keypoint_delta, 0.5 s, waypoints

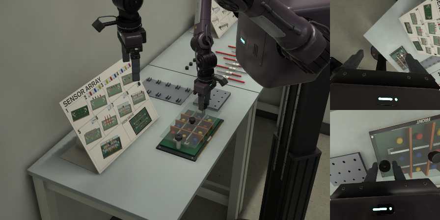R 168 1042 1567, 0 100 0, -56 0 -83, 37. L -97 631 1147, 0 100 0, -30 0 95, 110. Base. Camera 1967, 0 56 83, 100 0 0

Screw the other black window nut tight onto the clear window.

R499500501465500509539500490 L500500500 B500500500
